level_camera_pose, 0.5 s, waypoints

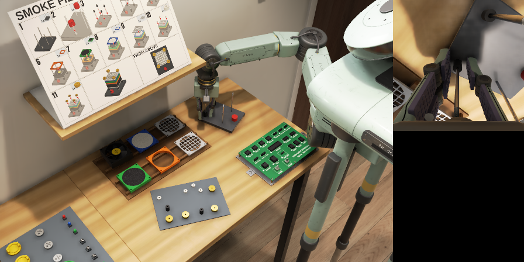R 40 1129 1200, -1 100 1, 100 1 -3, 23. Base. Camera 1164, 0 71 70, 100 -1 0
R510782550499600501600501497023 B500500500

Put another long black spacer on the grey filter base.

R512758549500600500600500497023
